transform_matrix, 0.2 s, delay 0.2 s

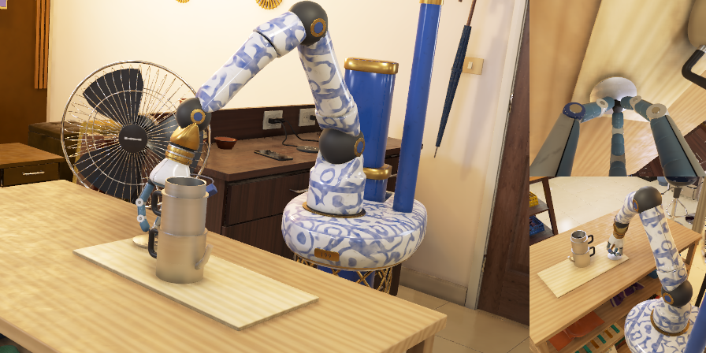R 483 -277 46, 25 -17 -95, 87 -39 30, 13, tips 0 -14 147, 12 7 148, -14 8 147. Base. Camera 1831 441 512, -92 -33 -22, -35 93 10
matrix: 0.418 0.873 0.253 0.483 0.907 -0.386 -0.167 -0.277 -0.048 0.299 -0.953 0.046; gripper: 0.013; thumb: 0.000 -0.014 0.147; index: 0.012 0.007 0.148; middle: -0.014 0.008 0.147
base: 0.000 0.000 0.000

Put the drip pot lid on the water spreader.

gripper: 0.000; thumb: 0.000 -0.004 0.142; index: -0.003 -0.002 0.138; middle: 0.000 -0.001 0.138
